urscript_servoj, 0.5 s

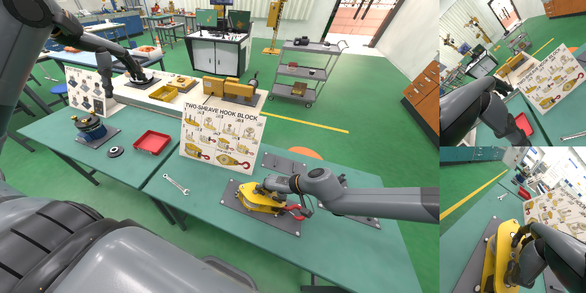R joints 96 58 -133 116 -3 2 82, 435 -47 870, 0 0 -100, 23 97 0, 14, tips 17 25 108, 26 68 109, 6 44 75, -13 40 66. L joints -16 79 59 124 91 -97 22, 404 451 1247, 0 0 -100, -100 0 0, 96, tips 17 13 122, 29 -106 123, 6 -107 125, -18 -107 121. Torso joints 682. Base. Camera 123 32 1437, 63 27 -73, 40 -92 0
servoj([1.6812, 1.0179, -2.3213, 2.0233, -0.0500, 0.0378, 1.4334]) # right
rq_move(217) # right
set_thumb([0.017, 0.025, 0.108]) # right
set_index([0.026, 0.068, 0.109]) # right
set_middle([0.006, 0.044, 0.075]) # right
set_ring([-0.013, 0.040, 0.066]) # right
servoj([-0.2801, 1.3848, 1.0236, 2.1672, 1.5874, -1.6945, 0.3883]) # left
rq_move(0) # left
set_thumb([0.017, 0.013, 0.122]) # left
set_index([0.029, -0.106, 0.123]) # left
set_middle([0.006, -0.107, 0.125]) # left
set_ring([-0.018, -0.107, 0.121]) # left
set_torso([0.682])
set_base([0.000, 0.000, 0.0000])

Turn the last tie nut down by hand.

servoj([1.6679, 0.7175, -2.2272, 1.5197, -0.3721, 0.9684, 0.9308]) # right
rq_move(227) # right
set_thumb([0.017, 0.027, 0.108]) # right
set_index([0.025, 0.066, 0.109]) # right
set_ring([-0.013, 0.040, 0.067]) # right
servoj([-0.2806, 1.3838, 1.0233, 2.1676, 1.5869, -1.6944, 0.3880]) # left
set_base([0.000, 0.000, -0.0003])
